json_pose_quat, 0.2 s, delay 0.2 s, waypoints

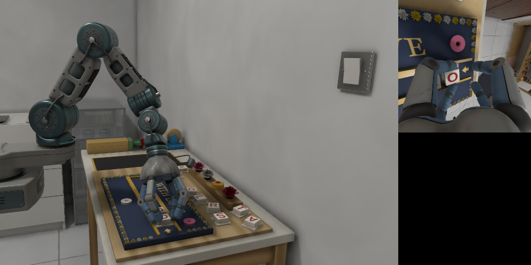R 496 -269 64, 2 -50 -87, -69 -64 35, 54, tips 0 -37 158, 36 0 157, 0 36 157, -39 0 157. Camera 271 -1071 484, 36 91 -22, 93 -36 3
{"arm": {"position": [0.496, -0.269, 0.064], "rotation": [0.238, 0.899, -0.354, 0.102], "gripper": 0.054, "thumb": [0.000, -0.037, 0.158], "index": [0.036, 0.000, 0.157], "middle": [0.000, 0.036, 0.157], "ring": [-0.039, 0.000, 0.157]}}

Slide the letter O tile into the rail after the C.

{"arm": {"position": [0.496, -0.270, 0.066], "rotation": [0.238, 0.898, -0.355, 0.103], "gripper": 0.071, "thumb": [0.000, -0.046, 0.158], "index": [0.043, 0.000, 0.157], "middle": [0.000, 0.044, 0.157], "ring": [-0.047, 0.000, 0.157]}}
